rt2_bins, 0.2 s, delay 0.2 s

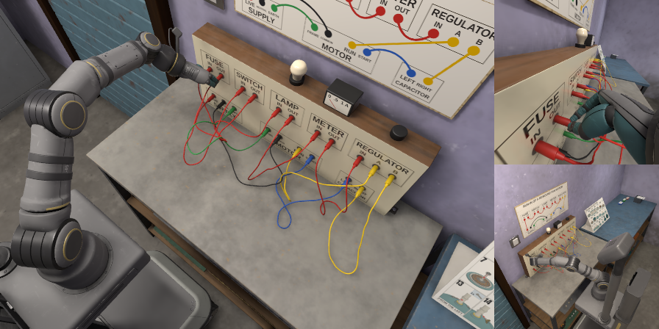R 651 84 997, 61 -2 -79, -4 -100 0, 0, tips 11 35 103, 14 47 105, 5 37 57. Base. Camera 145 -451 1739, 39 32 -86, 62 -78 0

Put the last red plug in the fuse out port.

0 128 128 128 128 128 128 255 128 124 130 127 131 130 128 127 129 128 128 128
